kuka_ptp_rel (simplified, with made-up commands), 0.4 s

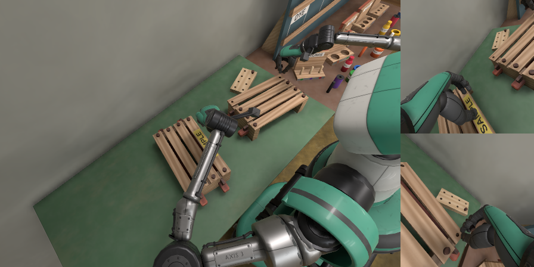R joints 88 92 -76 127 71 -60 35, 466 -325 133, -1 0 -100, 100 9 -1, 1, tips 15 40 124, 24 51 125, 6 61 125, -10 40 66, -22 39 59. L joints 96 66 -75 133 71 -69 44, 452 123 181, 3 -3 -100, -89 44 -4, 42, tips 15 -18 125, 24 -75 125, 6 -75 126, -10 -40 66, -21 -39 60. Torso joints 202. Base. Camera 157 421 828, 41 -32 -85, -69 -72 -6

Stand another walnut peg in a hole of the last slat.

R: PTP_REL {A1 -1.39, A2 0.15, A3 -1.00, A4 0.20, A5 -1.81, A6 1.82, A7 0.84}
R: GRIP(0.0)
R: SET_thumb({thumb_x 3.9, thumb_y 30.3, thumb_z -16.0})
R: SET_index({index_x -3.7, index_y -14.6, index_z -6.8})
R: SET_middle({middle_x -1.0, middle_y -15.8, middle_z -7.0})
R: SET_ring({ring_x 0.0, ring_y 0.6, ring_z -2.5})
R: SET_little({little_x 0.7, little_y 0.0, little_z -2.0})
L: GRIP(42.3)
